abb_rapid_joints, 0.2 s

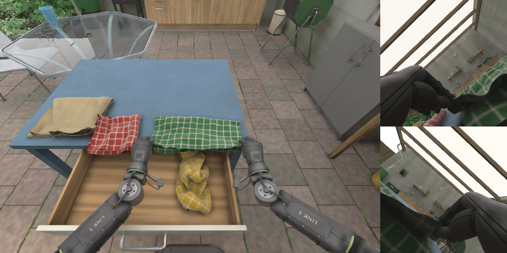R joints 0 47 -43 113 -73 -44 110, 495 -200 831, 82 7 -56, 56 4 83, 0, tips 12 31 106, 18 42 106, 2 41 106, -11 38 102, -23 40 92. L joints -7 29 -31 112 -76 -34 95, 498 152 830, 83 -5 -56, -56 4 -83, 0, tips 13 -38 105, 20 -42 105, 4 -39 106, -11 -38 102, -23 -39 92. Torso joints 697. Base. Head 0 50. Camera 129 0 1363, 64 0 -77, 0 -100 0
T_ROB_R: MoveAbsJ [-0.4,46.7,-42.6,112.5,-73.5,-43.8,109.6], vmax, fine, tool0;
T_ROB_R: g_MoveTo 0.0;
T_ROB_R: Set_thumb [12.2,31.3,105.6];
T_ROB_R: Set_index [18.4,42.4,105.6];
T_ROB_R: Set_middle [1.9,40.7,106.5];
T_ROB_R: Set_ring [-10.6,38.0,102.0];
T_ROB_R: Set_little [-23.4,39.9,91.6];
T_ROB_L: MoveAbsJ [-7.2,28.5,-31.5,111.6,-76.1,-33.8,95.0], vmax, fine, tool0;
T_ROB_L: g_MoveTo 0.0;
T_ROB_L: Set_thumb [12.7,-38.3,104.7];
T_ROB_L: Set_index [19.8,-41.6,105.3];
T_ROB_L: Set_middle [3.8,-38.9,105.6];
T_ROB_L: Set_ring [-10.5,-38.2,102.3];
T_ROB_L: Set_little [-23.1,-39.5,91.5];
Set_torso [697.2];
Set_base [0.0,0.0,0.0];
Set_head [0.0,49.9];

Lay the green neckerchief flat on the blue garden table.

T_ROB_R: MoveAbsJ [-1.8,45.5,-43.5,109.7,-81.2,-45.1,115.5], vmax, fine, tool0;
T_ROB_R: Set_thumb [14.6,51.6,97.9];
T_ROB_R: Set_index [16.6,31.7,101.4];
T_ROB_R: Set_middle [4.1,34.0,103.2];
T_ROB_R: Set_ring [-10.6,38.2,101.7];
T_ROB_R: Set_little [-23.6,39.9,91.5];
T_ROB_L: MoveAbsJ [-8.4,27.9,-32.1,109.0,-84.6,-34.2,103.0], vmax, fine, tool0;
T_ROB_L: Set_thumb [14.2,-53.8,98.2];
T_ROB_L: Set_index [16.6,-32.4,101.5];
T_ROB_L: Set_middle [3.9,-34.1,103.3];
Set_base [0.1,0.1,0.0];
Set_head [-0.2,49.9];
